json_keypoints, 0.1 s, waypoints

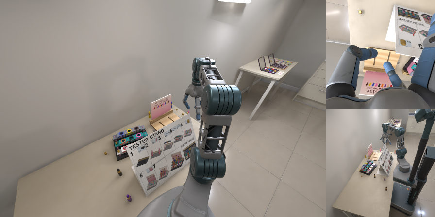R 477 -300 292, 0 1 -100, 38 92 0, 27, tips 0 -23 158, 123 0 138, 0 23 158, -124 0 138. Base. Camera 17 126 759, 70 -33 -63, -43 -90 0
{"arm": {"points": [476.9, -300.4, 412.4, 467.6, -321.4, 292.3, 485.7, -277.9, 292.5], "thumb": [0.0, -23.1, 157.6], "index": [123.3, 0.0, 138.3], "middle": [0.0, 23.0, 157.6], "ring": [-123.8, 0.0, 138.4]}, "base": [0.0, 0.0, 0.000]}

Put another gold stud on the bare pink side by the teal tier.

{"arm": {"points": [462.5, -327.7, 401.2, 453.7, -349.2, 281.1, 471.8, -305.8, 281.2], "thumb": [0.0, -22.8, 157.4], "index": [123.5, 0.0, 138.0], "middle": [0.0, 22.5, 157.5], "ring": [-124.0, 0.0, 138.1]}}
